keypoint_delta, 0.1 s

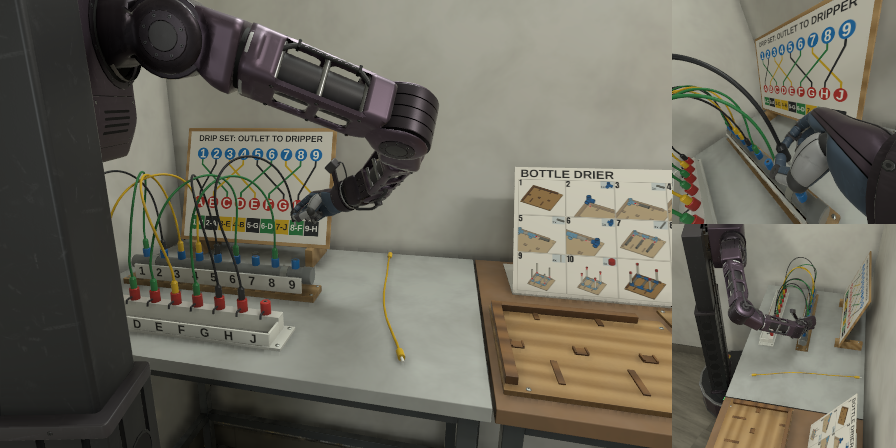R -100 241 912, -82 54 -17, -21 -1 98, 3, tips 15 28 90, 15 48 91, 6 38 53, -9 36 47, -18 35 42. Base. Camera 420, 0 27 96, 100 1 0

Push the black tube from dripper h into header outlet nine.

R498538499499500505501500496t501510495i502491494m500500500r500499501l501499501 B500500500
